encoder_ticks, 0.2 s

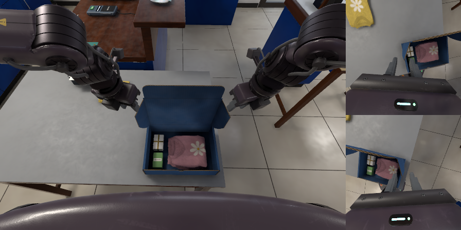R joints 129 60 -124 129 -67 7 -41, 428 -205 293, 21 13 -97, 31 -95 -6, 34. L joints 129 45 -124 128 -60 7 -27, 428 136 294, 22 -13 -97, -31 -95 6, 34. Torso joints 839. Base. Head 0 57. Camera 125 -1 716, 54 0 -84, 0 -100 0
3518,2729,636,3512,1289,2126,1585,34,3518,2561,642,3508,1365,2131,1744,34,839,0,0,2048,2047,2700

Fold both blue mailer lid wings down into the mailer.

3521,2737,630,3551,1303,2073,1554,34,3521,2556,639,3542,1374,2078,1713,34,839,0,0,2048,2047,2700
